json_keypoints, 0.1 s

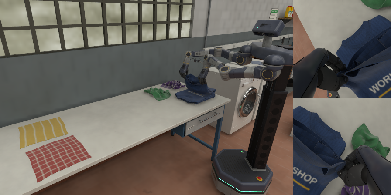R 529 -449 984, -30 -28 -91, 67 62 -42, 0, tips 16 48 121, 16 63 127, 5 49 122, -12 50 122, -28 52 109. L 397 -274 990, -33 -25 -91, -73 -55 41, 3, tips 14 -38 124, 24 -55 126, 4 -56 126, -13 -50 123, -27 -50 109. Base. Camera 891 1540 1611, 2 -92 -40, -100 -2 0
{"right": {"points": [565.7, -414.6, 1092.9, 522.6, -454.8, 987.9, 535.9, -442.4, 979.6], "thumb": [15.9, 48.2, 121.3], "index": [15.8, 63.2, 126.9], "middle": [4.5, 48.6, 121.6], "ring": [-12.2, 50.1, 121.9], "little": [-27.8, 51.6, 109.1]}, "left": {"points": [436.7, -244.6, 1099.4, 388.8, -280.4, 994.8, 405.3, -268.0, 985.5], "thumb": [14.3, -37.5, 124.4], "index": [23.6, -54.6, 125.9], "middle": [3.8, -55.7, 125.7], "ring": [-12.7, -49.8, 122.8], "little": [-27.2, -50.2, 109.1]}, "base": [0.0, 0.0, 0.000]}

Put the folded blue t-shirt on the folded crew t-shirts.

{"right": {"points": [578.6, -403.6, 1076.2, 532.8, -446.4, 973.4, 545.9, -434.2, 964.4], "thumb": [19.6, 72.1, 107.8], "index": [20.0, 37.0, 116.5], "middle": [4.9, 46.5, 120.4]}, "left": {"points": [449.9, -232.9, 1082.9, 399.5, -270.1, 980.1, 413.8, -259.4, 971.1], "thumb": [19.9, -73.4, 106.0], "index": [19.2, -35.3, 116.7], "middle": [4.6, -44.5, 120.3], "ring": [-12.2, -47.6, 121.9], "little": [-27.1, -50.2, 109.1]}, "base": [0.2, 0.2, 0.000]}
